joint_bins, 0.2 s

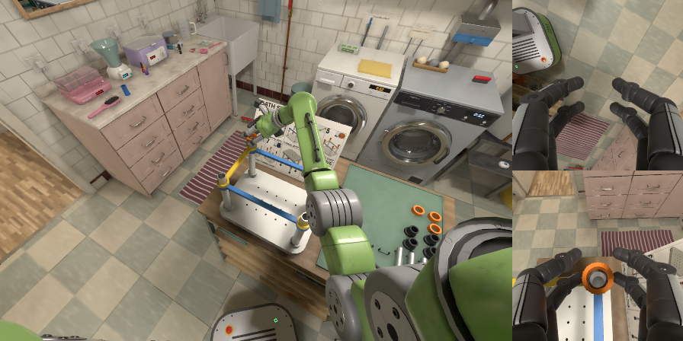R joints 3 11 69 27 65 -94 66, 698 -85 279, 44 56 -70, 78 -62 0, 37, tips 18 -27 146, 18 27 147, -18 27 147, -18 -27 146. L joints 78 -23 80 52 54 -140 -129, 163 585 162, 0 0 -100, 26 97 0, 34, tips 18 25 146, 18 -25 146, -18 -25 147, -18 25 147. Torso joints 818. Base. Head -9 52. Camera 107 -11 817, 61 -10 -79, -17 -99 0

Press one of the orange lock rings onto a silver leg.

128 127 127 128 127 130 126 75 128 128 128 128 128 128 128 128 128 128 129 128 128 128 128 128 128 128 128 70 128 128 128 128 128 128 128 128 128 128 128 128 128 128 128 128 128 128
